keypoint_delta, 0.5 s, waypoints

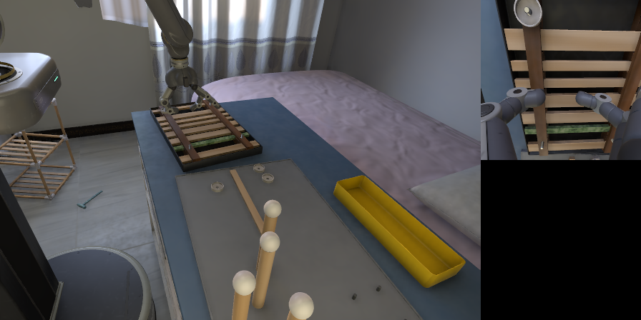R -179 501 1017, 5 100 2, 90 -5 43, 43, tips 0 -35 158, 30 123 159, 0 32 160, -30 124 157. Base. Camera 1366, 4 57 82, 100 -7 0

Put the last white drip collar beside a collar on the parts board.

R411510576506500500496501499t500500500i500502498m500500500r500500500 B500500500
